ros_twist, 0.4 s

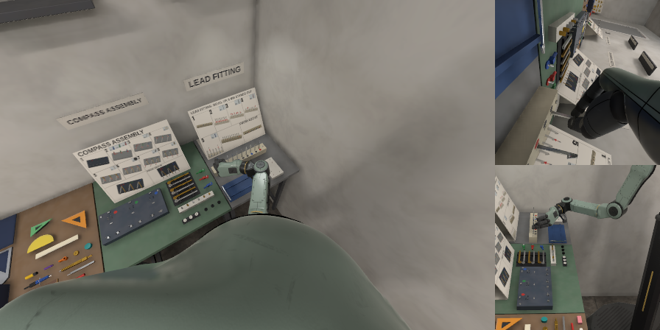R 591 302 891, 60 69 -41, -71 70 13, 0, tips 21 47 148, 22 67 151, 8 53 81, -13 50 71. Base. Head 14 56. Camera 99 18 1689, 54 14 -83, 25 -97 0

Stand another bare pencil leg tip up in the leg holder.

twist: {linear: {x: 0.003, y: 0.003, z: -0.003}, angular: {x: 0.00, y: 0.00, z: 0.00}}
gripper: {position: 0.000}
thumb: {thumb_x: 0.000, thumb_y: 0.000, thumb_z: 0.000}
index: {index_x: 0.000, index_y: 0.000, index_z: 0.000}
middle: {middle_x: 0.000, middle_y: 0.000, middle_z: 0.000}
ring: {ring_x: 0.000, ring_y: 0.000, ring_z: 0.000}
cmd_vel: {linear: {x: 0.000, y: 0.000}, angular: {z: 0.000}}
head: {pan: 0.00, tilt: 0.00}
